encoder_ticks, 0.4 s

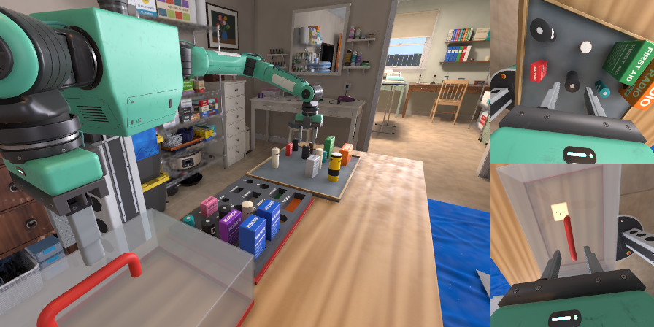R joints 86 97 -87 131 -90 89 -42, 364 -460 409, 0 0 -100, -97 25 0, 46. L joints 84 65 -102 94 86 -73 -67, 573 445 283, 0 0 -100, 99 -12 0, 50. Torso joints 662. Camera 627 -613 608, -29 88 -39, 95 31 -1
3022,3151,1063,3534,1022,3055,1570,46,3009,2789,888,3122,3030,1213,1287,50,662

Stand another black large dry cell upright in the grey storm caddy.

3022,3151,1063,3534,1022,3055,1570,46,3000,2786,887,3117,3026,1223,1287,50,662
